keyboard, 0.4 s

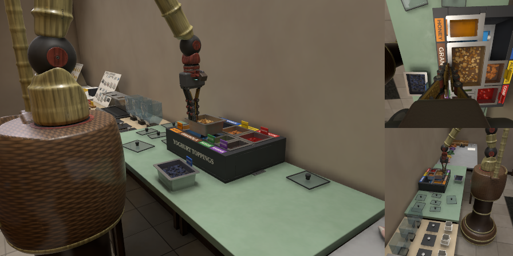R -3 301 1156, 2 100 1, 83 -2 56, 3. Base. Camera 491, -1 29 96, 100 3 0

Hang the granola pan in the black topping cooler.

> a2 f15 w2 x3
